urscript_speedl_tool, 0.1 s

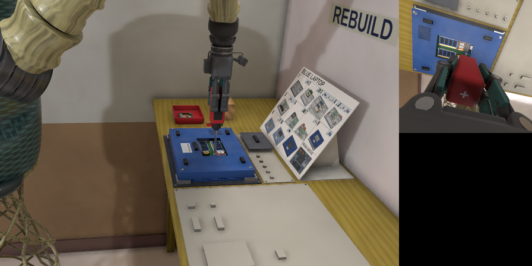R 76 403 1150, 0 100 0, 12 0 -99, 41. Camera 607, 2 40 92, 100 -5 0

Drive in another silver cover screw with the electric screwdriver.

speedl(in_tool([0.000, 0.002, 0.012, 0.00, 0.00, 0.00]), a=5)
rq_move(183)
